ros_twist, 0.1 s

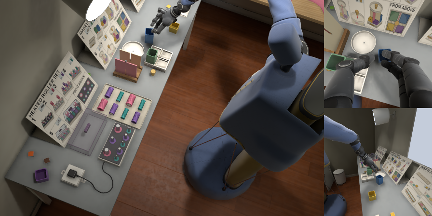R 808 -73 164, 47 28 -84, 51 -86 0, 17, tips 0 -20 176, 15 19 177, -15 19 178. Base. Camera 70 1019 1680, 21 -41 -89, -78 -62 10

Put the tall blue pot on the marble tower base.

twist: {linear: {x: 0.122, y: -0.125, z: -0.085}, angular: {x: 0.06, y: -0.07, z: 0.37}}
gripper: {position: 0.017}
thumb: {thumb_x: 0.000, thumb_y: 0.000, thumb_z: 0.000}
index: {index_x: 0.000, index_y: 0.000, index_z: 0.000}
middle: {middle_x: 0.000, middle_y: 0.000, middle_z: 0.000}
cmd_vel: {linear: {x: 0.000, y: 0.000}, angular: {z: 0.00}}
